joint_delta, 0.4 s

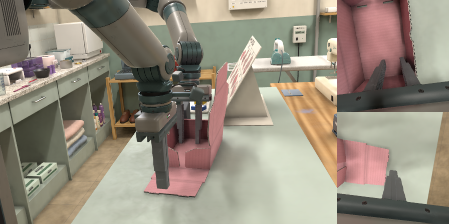R joints 96 23 -130 102 -92 52 -99, 565 -133 45, 0 0 -100, -5 -100 0, 0. L joints 86 39 -120 101 85 -50 -30, 562 189 16, -1 -18 -98, -100 6 0, 40. Torso joints 836. Base. Camera 762 -779 406, -25 92 -29, 97 24 -7

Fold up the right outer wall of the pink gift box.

R498498502491506501491500 L485497498488493514498500 T499 B500500500
